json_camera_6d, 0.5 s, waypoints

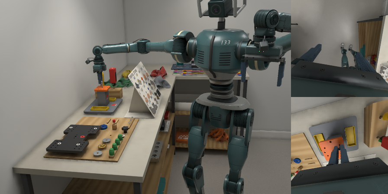R -301 -103 1896, 4 95 31, 17 -32 93, 8. L 406 -59 996, 4 95 32, -81 -15 56, 110. Base. Camera 673, -4 -95 -32
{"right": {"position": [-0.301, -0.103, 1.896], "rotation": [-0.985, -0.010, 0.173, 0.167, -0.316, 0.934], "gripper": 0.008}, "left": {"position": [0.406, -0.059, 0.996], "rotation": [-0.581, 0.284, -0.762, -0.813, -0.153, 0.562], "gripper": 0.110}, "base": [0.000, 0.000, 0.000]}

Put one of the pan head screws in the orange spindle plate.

{"right": {"position": [-0.301, -0.094, 1.899], "rotation": [-0.985, -0.011, 0.172, 0.168, -0.296, 0.940], "gripper": 0.000}, "left": {"position": [0.406, -0.058, 0.996], "rotation": [-0.581, 0.284, -0.762, -0.813, -0.153, 0.562], "gripper": 0.110}, "base": [0.000, 0.000, 0.000]}
